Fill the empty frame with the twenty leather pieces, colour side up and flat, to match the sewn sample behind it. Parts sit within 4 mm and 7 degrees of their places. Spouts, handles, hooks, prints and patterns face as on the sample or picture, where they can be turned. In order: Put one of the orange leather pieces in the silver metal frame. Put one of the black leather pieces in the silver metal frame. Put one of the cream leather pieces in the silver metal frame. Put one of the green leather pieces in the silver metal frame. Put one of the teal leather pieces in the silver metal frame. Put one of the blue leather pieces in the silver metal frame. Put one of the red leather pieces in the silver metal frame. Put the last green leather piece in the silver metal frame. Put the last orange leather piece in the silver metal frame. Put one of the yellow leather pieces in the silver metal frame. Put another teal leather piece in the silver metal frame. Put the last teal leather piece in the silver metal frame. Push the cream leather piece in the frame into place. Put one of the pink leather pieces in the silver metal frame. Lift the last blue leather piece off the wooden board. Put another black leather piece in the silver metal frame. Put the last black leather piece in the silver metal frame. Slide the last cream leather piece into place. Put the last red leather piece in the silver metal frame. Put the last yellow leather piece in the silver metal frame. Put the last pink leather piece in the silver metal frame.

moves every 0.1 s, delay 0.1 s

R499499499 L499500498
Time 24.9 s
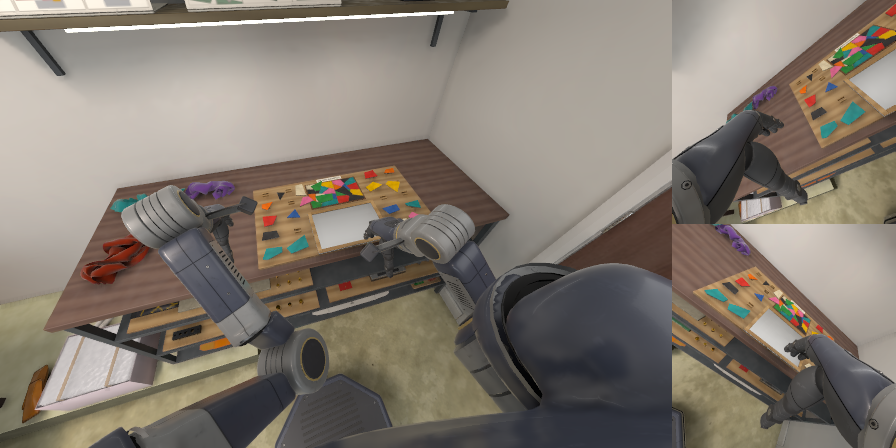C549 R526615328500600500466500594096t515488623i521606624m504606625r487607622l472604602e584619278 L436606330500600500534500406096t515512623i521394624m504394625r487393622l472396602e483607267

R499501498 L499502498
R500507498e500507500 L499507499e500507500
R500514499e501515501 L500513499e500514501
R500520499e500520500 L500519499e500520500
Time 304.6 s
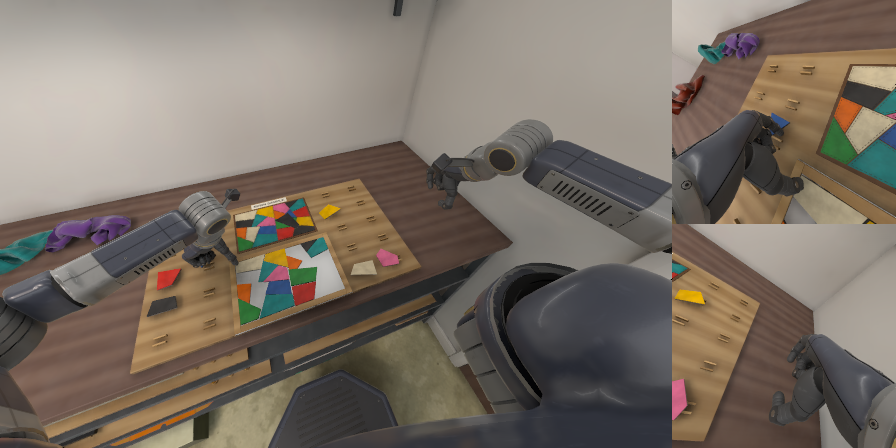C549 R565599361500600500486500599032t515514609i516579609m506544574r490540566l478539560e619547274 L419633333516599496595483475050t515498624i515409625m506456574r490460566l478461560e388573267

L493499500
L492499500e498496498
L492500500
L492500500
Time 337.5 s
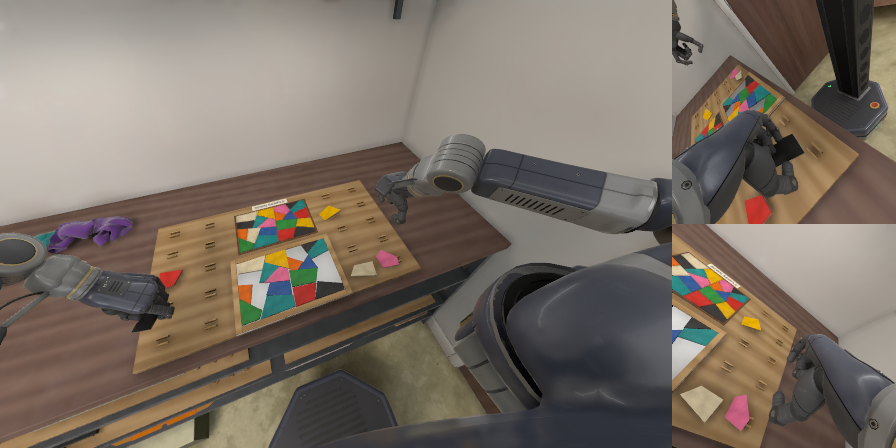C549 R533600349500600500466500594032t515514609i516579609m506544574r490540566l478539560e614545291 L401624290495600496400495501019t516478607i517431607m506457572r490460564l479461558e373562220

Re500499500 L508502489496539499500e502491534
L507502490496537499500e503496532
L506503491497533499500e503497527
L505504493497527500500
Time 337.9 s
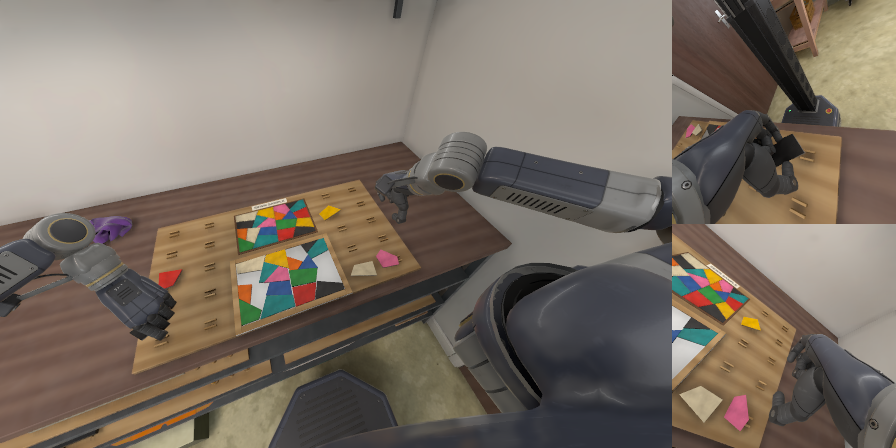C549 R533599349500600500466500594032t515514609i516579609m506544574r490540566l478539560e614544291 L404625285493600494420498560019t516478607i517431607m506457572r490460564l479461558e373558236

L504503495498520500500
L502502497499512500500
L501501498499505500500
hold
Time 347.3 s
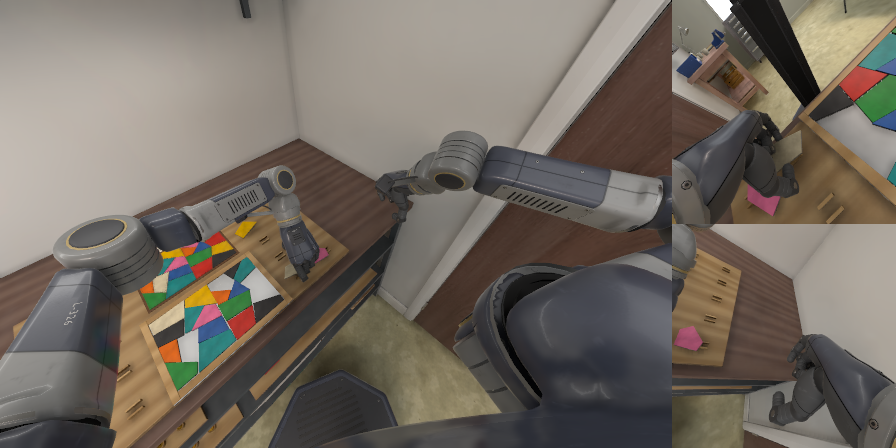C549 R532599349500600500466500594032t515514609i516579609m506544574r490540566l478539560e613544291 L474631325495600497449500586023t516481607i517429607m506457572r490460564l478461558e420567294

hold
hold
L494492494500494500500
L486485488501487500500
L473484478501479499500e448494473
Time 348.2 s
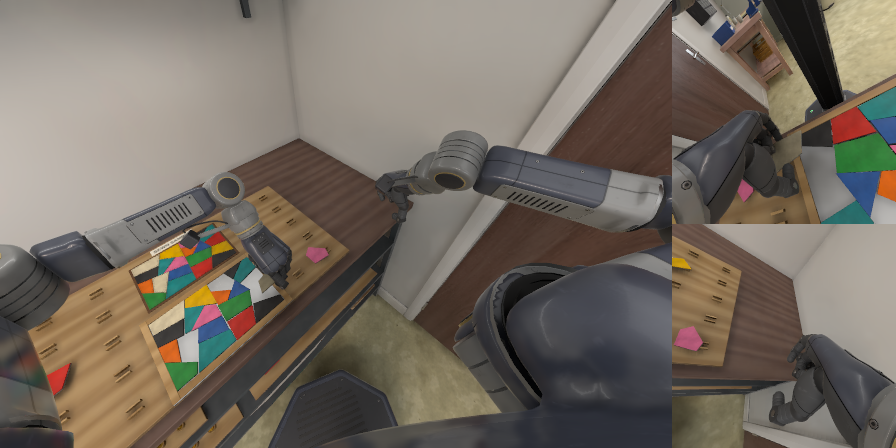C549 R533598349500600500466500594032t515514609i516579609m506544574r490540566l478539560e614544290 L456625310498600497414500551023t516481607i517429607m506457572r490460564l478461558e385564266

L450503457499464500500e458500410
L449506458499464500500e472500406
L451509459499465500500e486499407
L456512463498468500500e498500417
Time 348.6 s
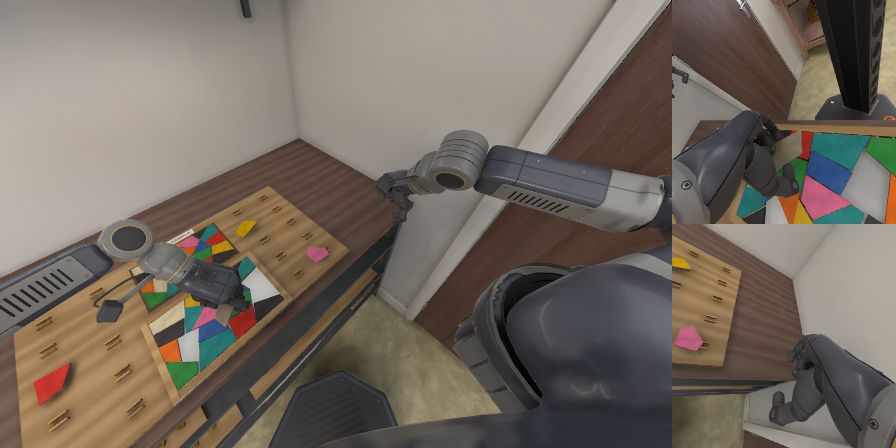C549 R533598349500600500466500594032t515514609i516579609m506544574r490540566l478539560e614544291 L434627292501600495400501498023t516481607i517429607m506457572r490460564l478461558e373563225

L463514469498472500500e506500432
L474516479499479500500
L485515488499486500500
L493509494499493501500
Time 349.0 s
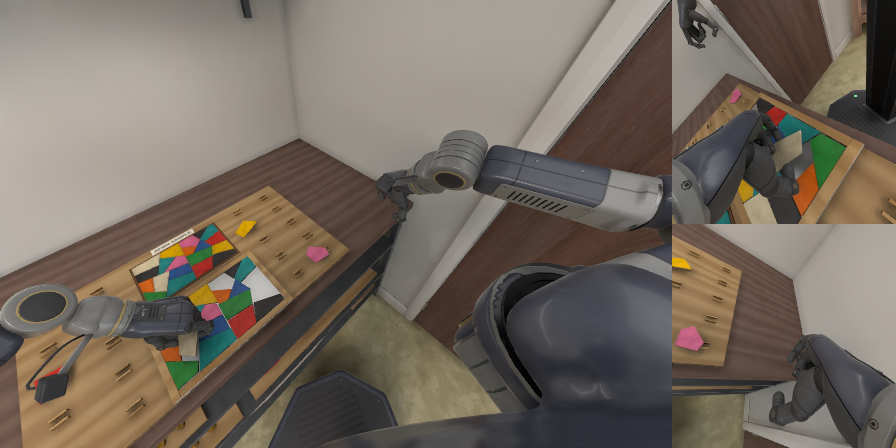C549 R533598349500600500466500594032t515514609i516579609m506544574r490540566l478539560e614544291 L421632281503600494407501463023t516481607i517429607m506457572r490460564l478461558e375564206

L498502498500498501500
hold
hold
L500502500499500500500
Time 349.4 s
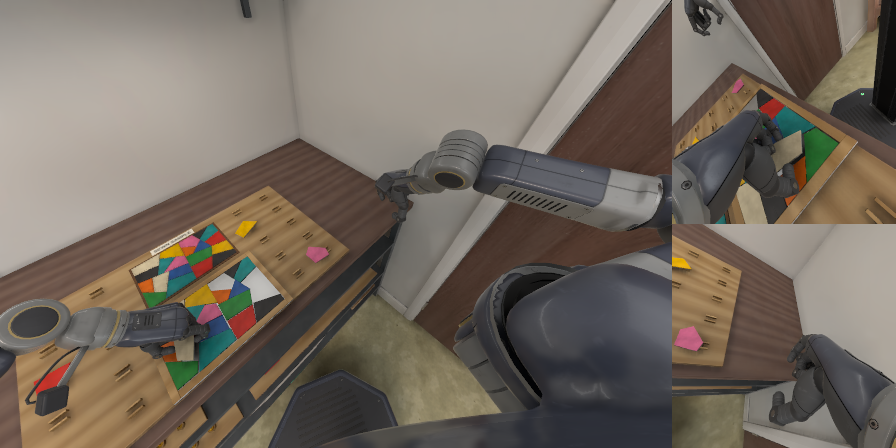C549 R533598349500600500466500594032t515514609i516579609m506544574r490540566l478539560e614544291 L419634280503600494410500457023t516481607i517429607m506457572r490460564l478461558e376565202

L500504500
L500504500499500500500
L500503500
L500502499
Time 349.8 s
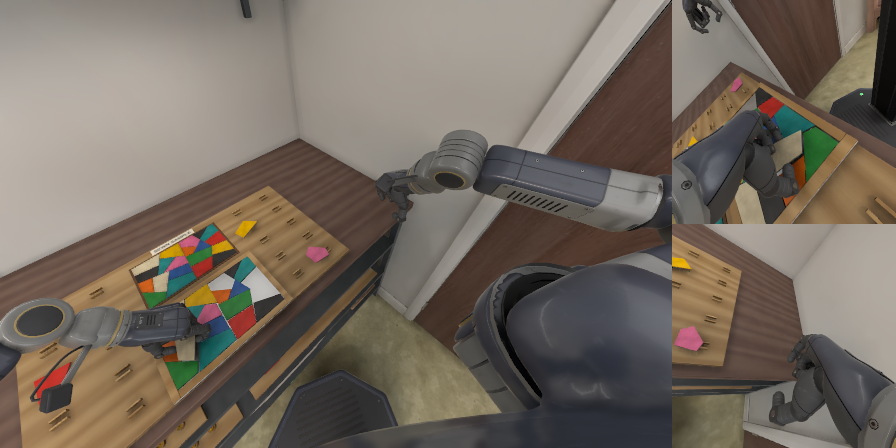C549 R533598349500600500466500594032t515514609i516579609m506544574r490540566l478539560e614544291 L419636280503600492410500457023t516481607i517429607m506457572r490460564l478461558e376566204

L500501499
Li500499500
Lt499502500i499496500m500500501r500500501l501500501
Li499494500m500500502r500500502
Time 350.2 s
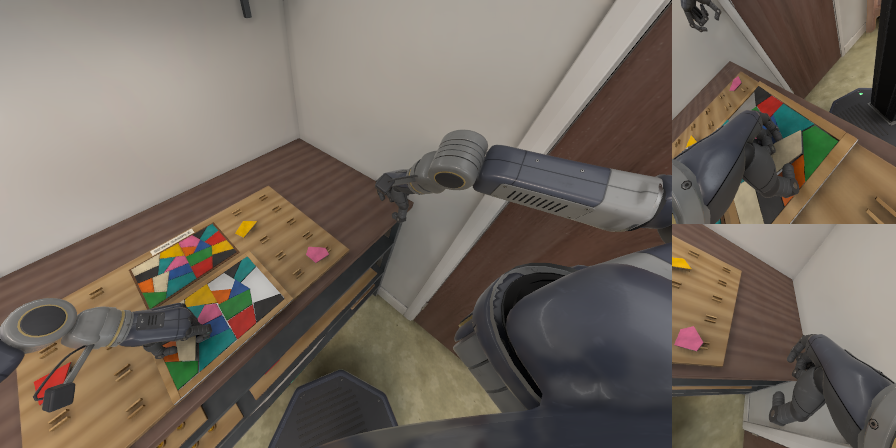C549 R533598349500600500466500594032t515514609i516579609m506544574r490540566l478539560e614544291 L419636280503600492410500457023t516481607i517429607m506457572r490460564l478461558e376566204

Lt500502500
hold
L500499499
L500496499
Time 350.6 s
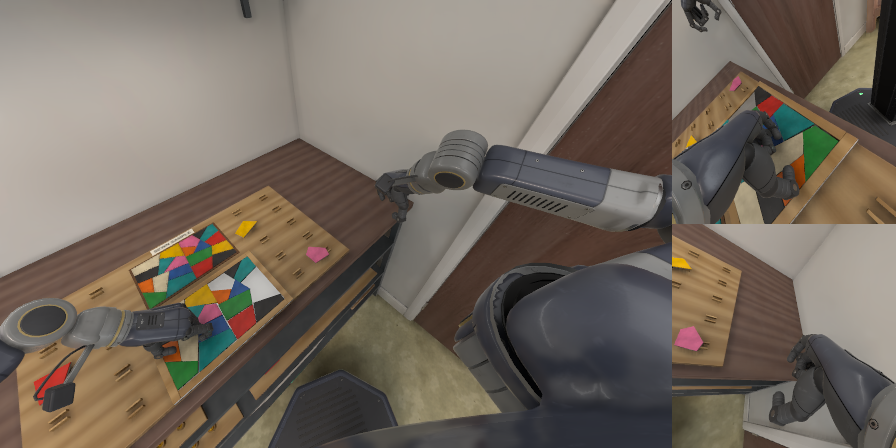C549 R533598349500600500466500594032t515514609i516579609m506544574r490540566l478539560e614544291 L419636280503600492410500457028t516483607i516423607m506457574r490460566l479461559e376566204

L499491499t499504503i499497503
L493483497e500488494
L484477494500498500500
L471478491499497499500
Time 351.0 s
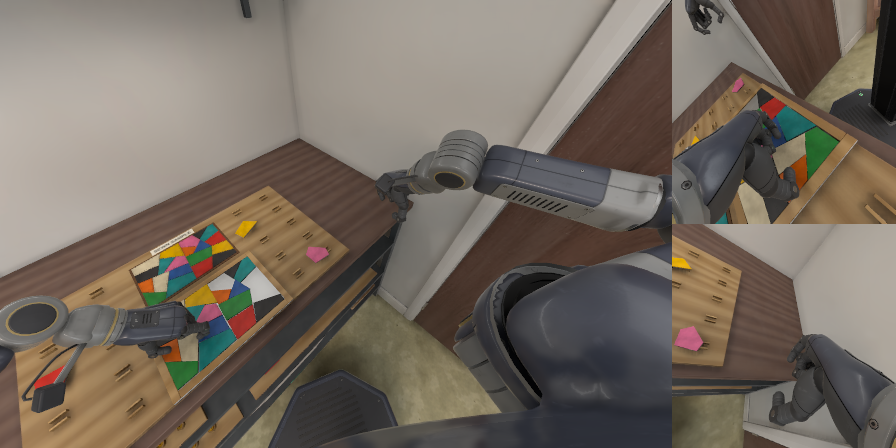C549 R533598349500600500466500594032t515514609i516579609m506544574r490540566l478539560e614544291 L418633280503600493410500457033t515486609i515420610m506457574r490460566l479461559e376563202

L459483488499497499500e505491485
L451489486499497499500e505492486
L447493484499497500500e505498488
L445496484499496500500e503499493
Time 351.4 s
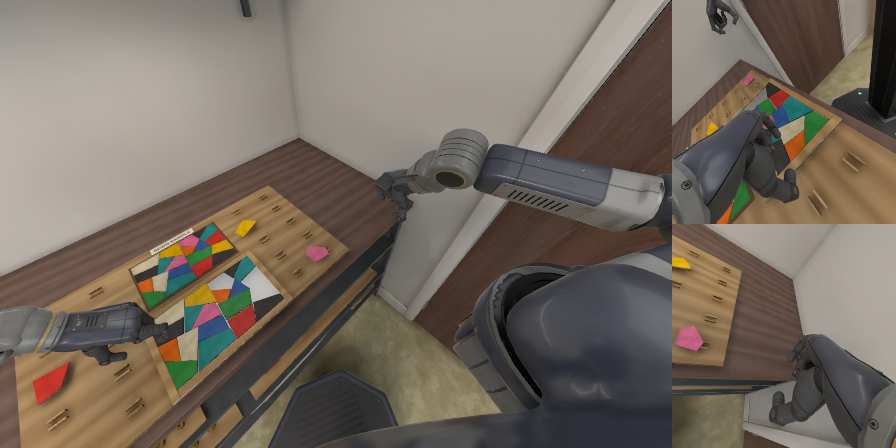C549 R533598349500600500466500594032t515514609i516579609m506544574r490540566l478539560e613543291 L401624275505600492412500453034t515487610i515420610m506457574r490460566l479461559e378559195

L445500484499496500500e501500498
L445504484499497500500e498503505
L447507485499497500500e496503509
L453510486499497500500e495505512
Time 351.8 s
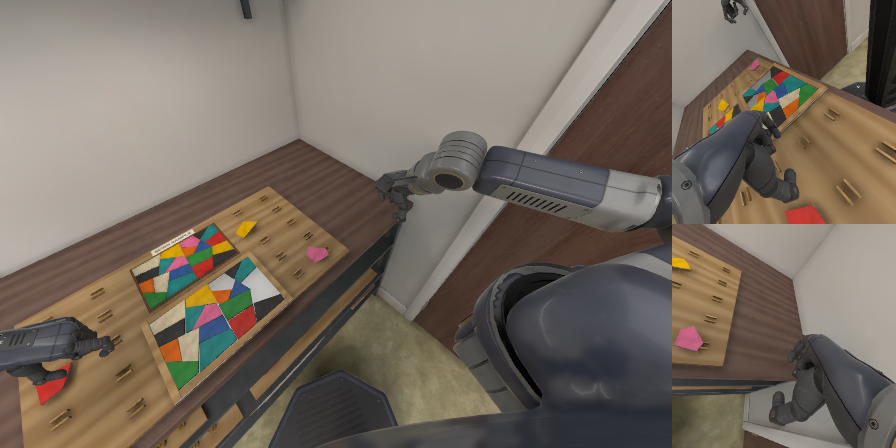C549 R533599349500600500466500594032t515514609i516579609m506544574r490540566l478539560e614544291 L377625268506599491415500448034t515487610i515420610m506457574r490460566l479461559e379560194

L460512488499497500500e495506513
L473514492499498500500e497507511
L485514495
L494508498499499501500
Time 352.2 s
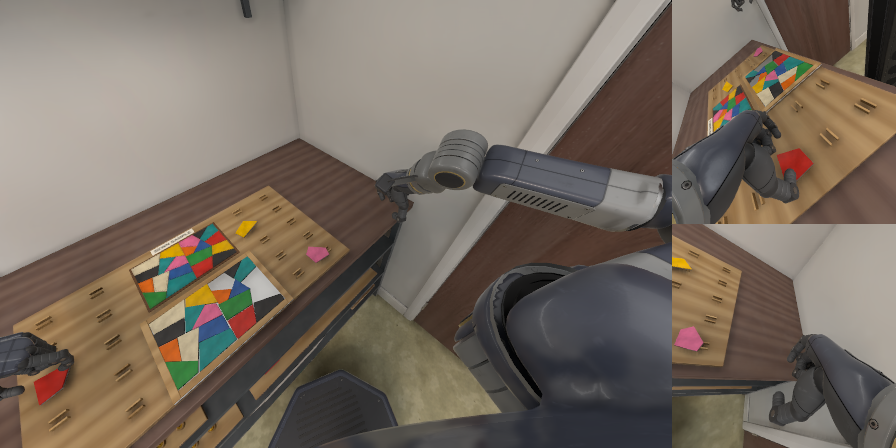C549 R533598349500600500466500594032t515514609i516579609m506544574r490540566l478539560e614544291 L359631263508599490417501444034t515487610i515420610m506457574r490460566l479461559e377564199

hold
hold
hold
hold
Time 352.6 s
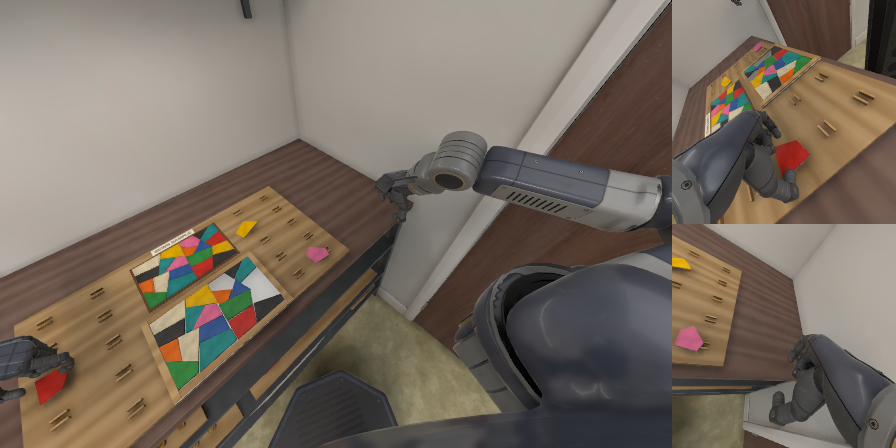C549 R533599349500600500466500594032t515514609i516579609m506544574r490540566l478539560e614544291 L358633262507599490418500443034t515487610i515420610m506457574r490460566l479461559e377564200

hold
hold
L501498500
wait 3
L502505499
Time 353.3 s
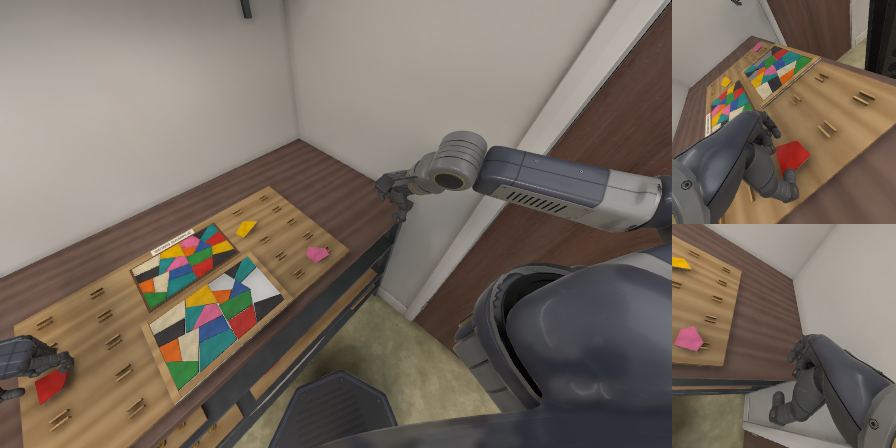C549 R533599349500600500466500594032t515514609i516579609m506544574r490540566l478539560e614544291 L358632263507599490418500443034t515487610i515420610m506457574r490460566l479461559e377564200

L502511498
L502513498
L501512499
L501509499
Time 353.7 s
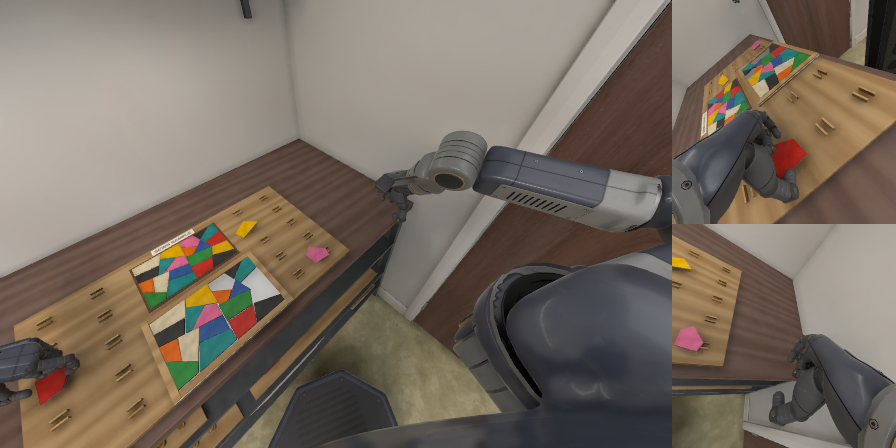C549 R533599349500600500466500594032t515514609i516579609m506544574r490540566l478539560e614544291 L358636262507599490417500443034t515487610i515420610m506457574r490460566l479461559e377566200

L501505499
hold
hold
Lt500498500i500502500
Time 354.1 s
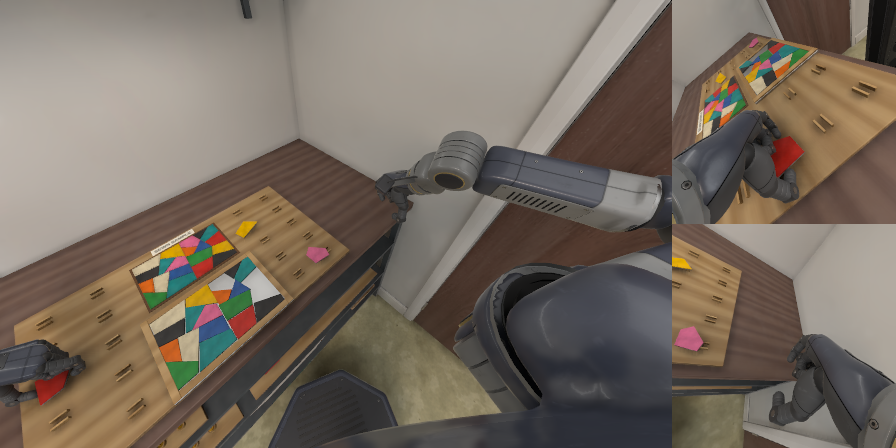C549 R533599349500600500466500594032t515514609i516579609m506544574r490540566l478539560e614544291 L358639262507599490418500443034t515487610i515420610m506457574r490460566l479461559e377568200

Lt500495500i501505499m500500498r500500498l500500499
Lt500492499i501508498m500500497r500500497l500500497
Lt500492499i501507498m500500497r500500497
Lm500500497r500500497l501500497
Lt501496497i500502497m500500497r500500497
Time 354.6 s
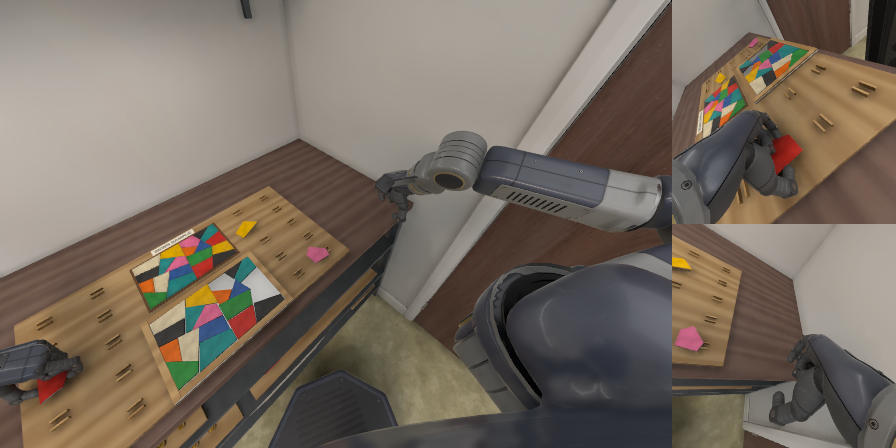C549 R533599349500600500466500594032t515514609i516579609m506544574r490540566l478539560e614544291 L358639262507599490418500443022t515479609i516428608m506456571r490460563l479461557e377568200

Lt500506498i499493499m500500504r500500502l500500503
Lt500507499r500499504
Lm500500504
Lr500500502
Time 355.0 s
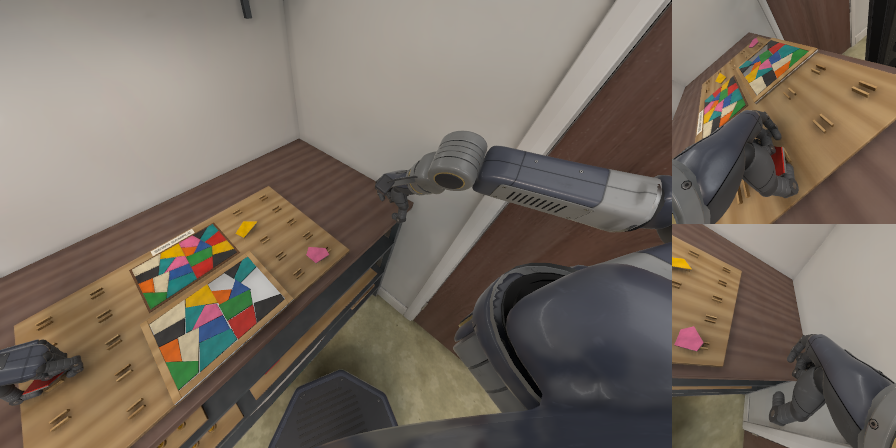C549 R533599349500600500466500594032t515514609i516579609m506544574r490540566l478539560e614544291 L358639262507599490418500443028t516482607i516423607m506457573r490460564l479461558e377568200

hold
hold
L501501499
Lt501495499i501505500
hold
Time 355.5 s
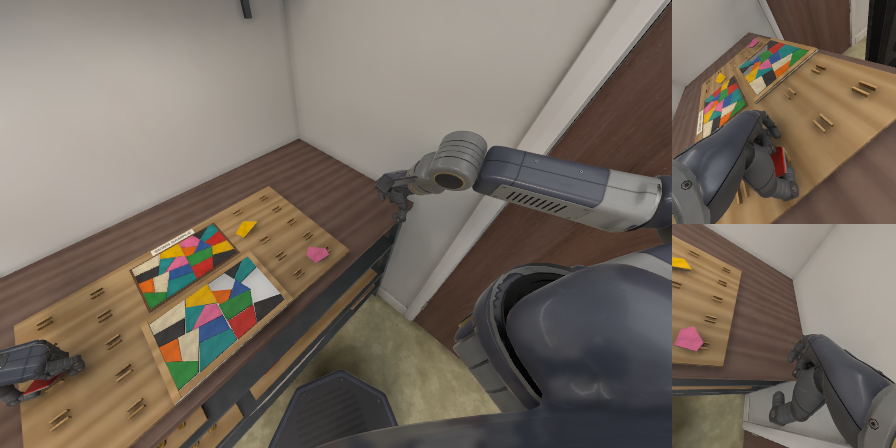C549 R533599349500600500466500594032t515514609i516579609m506544574r490540566l478539560e614544291 L358639262507599490418500443030t516484607i516422607m506457574r491460566l479461559e378568200

Li501505500
Lt500501500i500501500
Lt500501500m500500499r500500499
Lt500500501i499500500m500499500r499500500
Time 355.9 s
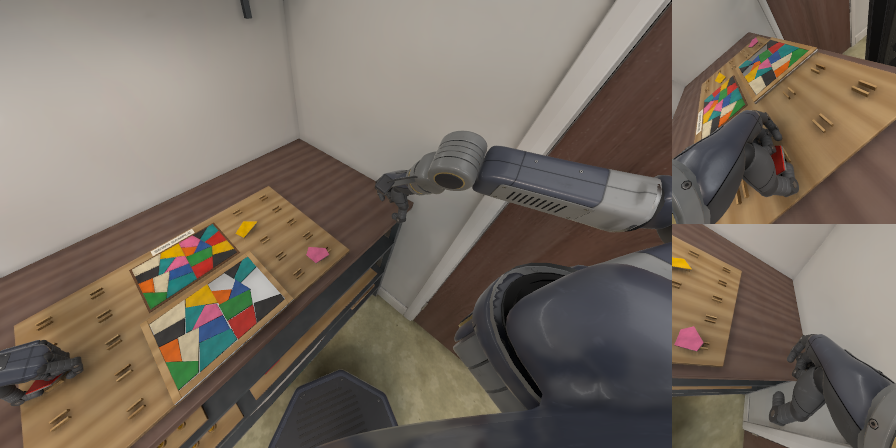C549 R533599349500600500466500594032t515514609i516579609m506544574r490540566l478539560e614544291 L358639262507599490418500443024t516481606i517427607m506457574r491460566l479461559e378568200

Lt500501500i500501500m500500499r500500499
Ll500500499
Lt500497499i500502500m500500501r500500501l500500501
Lt500499500i500501500m500500501r499500500l500499500
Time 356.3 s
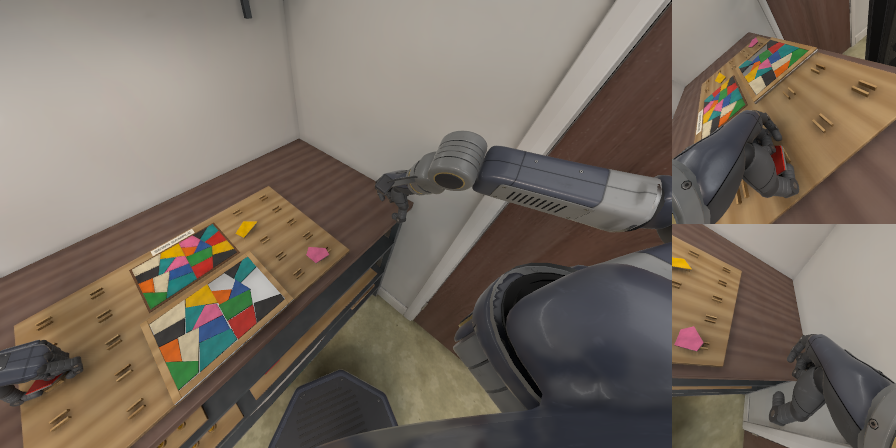C549 R533599349500600500466500594032t515514609i516579609m506544574r490540566l478539560e614544291 L358639262507599490418500443024t516481606i517427607m506456573r490460565l479461559e378568200

Lm500500499r500500499
Lt500499500m499500500r500499500l501500500
Lt500501500i500501500m500500499l500501500
Lt500500499r500500499
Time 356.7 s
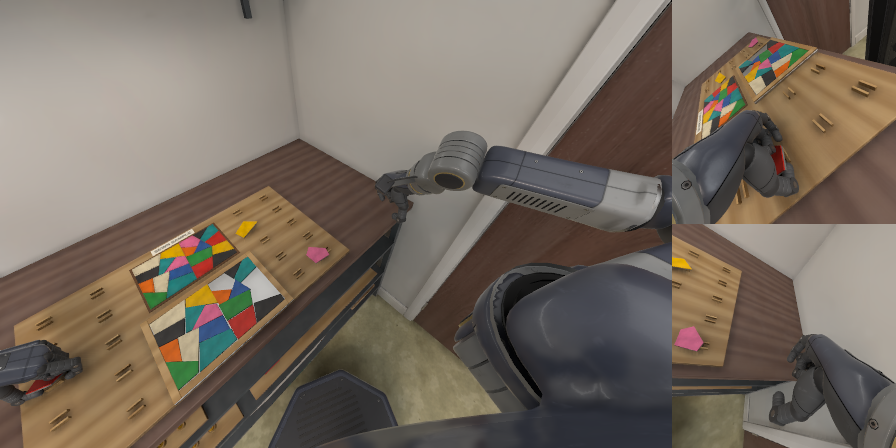C549 R533599349500600500466500594032t515514609i516579609m506544574r490540566l478539560e614544291 L358639262507599490418500443022t516480606i517428607m506456573r490460565l479460559e378568200

Lt500499500m501500500r500501500
Lr500500499
L500498500m500500499l501499499
L500496500t500499500m500500501r500500501l501500500
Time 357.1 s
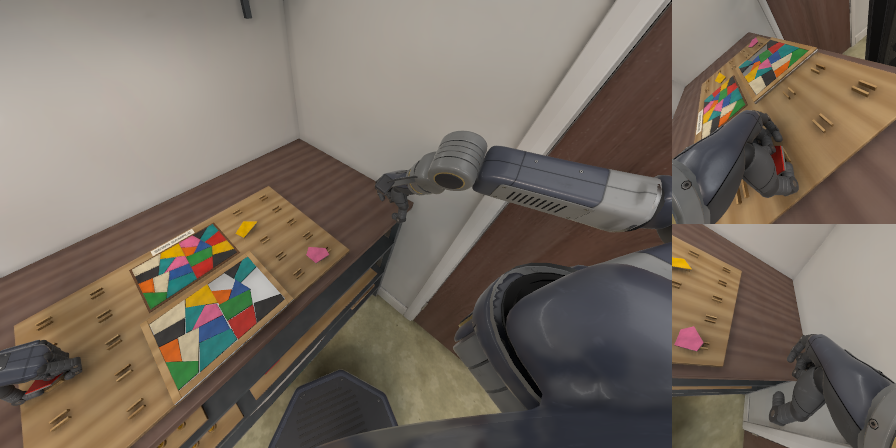C549 R533599349500600500466500594032t515514609i516579609m506544574r490540566l478539560e614544291 L358639262507599490418500443021t516478606i517429607m507456573r490460565l478461559e377568200

L501493499
L501491499l500500501
L501490499e499492499
L501489499
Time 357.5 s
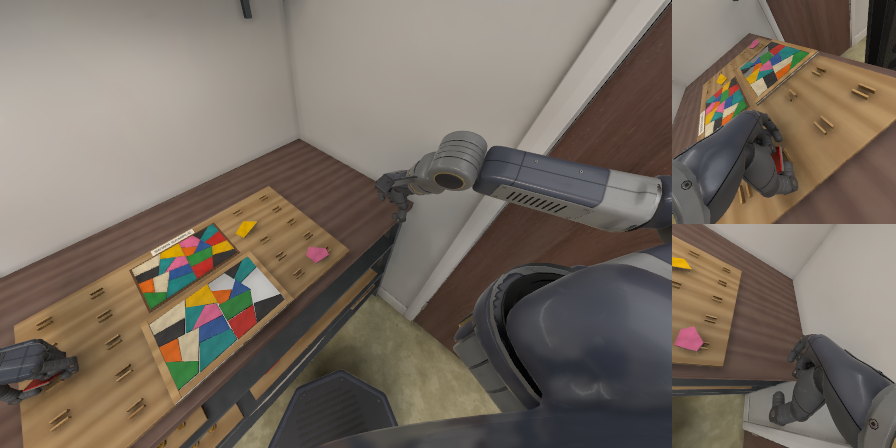C549 R533598349500600500466500594032t515514609i516579609m506544574r490540566l478539560e614544291 L358636262507599490417500444020t516477606i517429607m507456574r490460566l479461560e377566199

L501489499
L501490499
L500493499
hold
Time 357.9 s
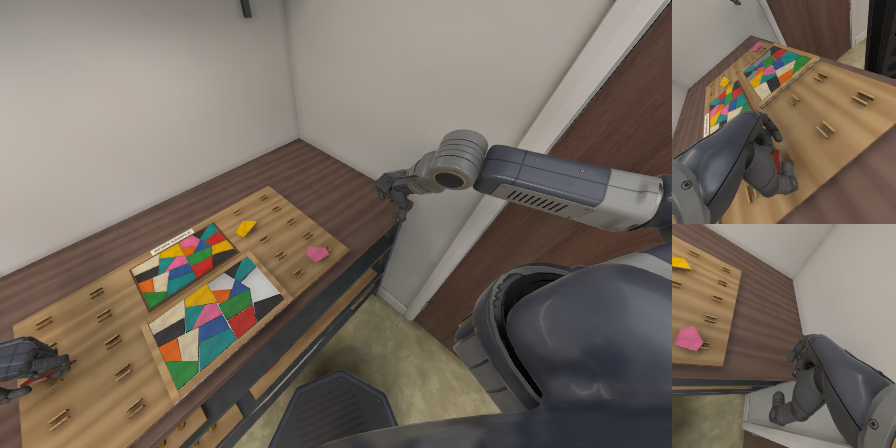C549 R533598349500600500466500594032t515514609i516579609m506544574r490540566l478539560e614544291 L358632262507599490418500443020t516477606i517429607m507456574r490460566l479461560e377564199

hold
hold
L501503500
L501506500
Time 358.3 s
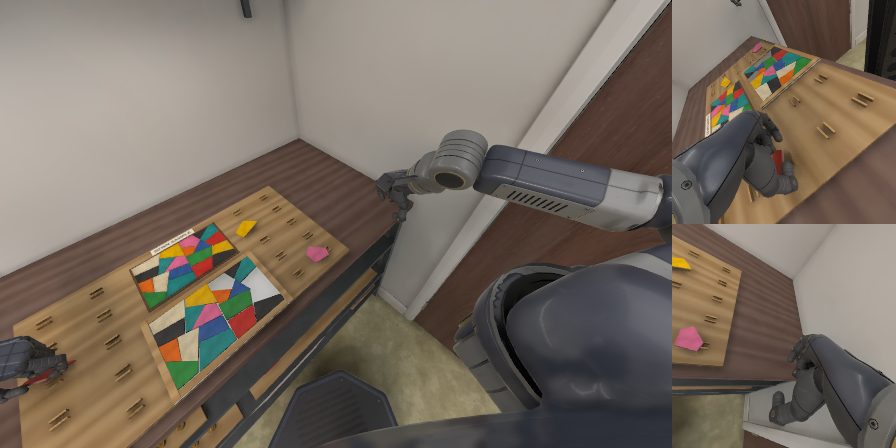C549 R533598349500600500466500594032t515514609i516579609m506544574r490540566l478539560e614544291 L358632262507599490418500443020t516477606i517429607m507456574r490460566l479461560e377564199

L500510500
L500513500
L501512500501500500500
L501508499t500504500i499495500
